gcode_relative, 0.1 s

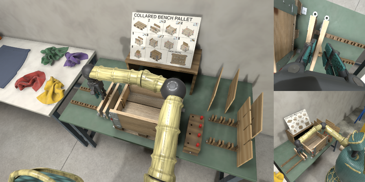R 738 90 177, 0 0 -100, 33 94 0, 31. Base. Camera 87 -257 1062, 60 9 -79, 1 -99 -11

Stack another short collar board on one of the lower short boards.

G91 G1 X-0.2 Y0.6 Z-13.4
